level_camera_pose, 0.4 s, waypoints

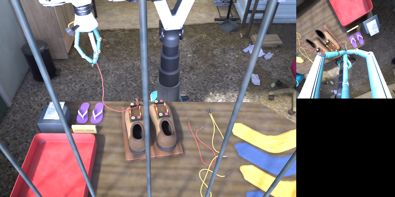R -230 647 838, 2 100 -5, -51 5 86, 1, tips 0 -5 198, 8 5 198, -5 2 198. Base. Camera 1835, -1 72 69, 100 2 0
R443662459502600495449505586001t500500500i500500500m500500500 B500500500

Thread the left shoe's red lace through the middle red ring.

R430658465507598484419515557000t500505498i493496497m507497497
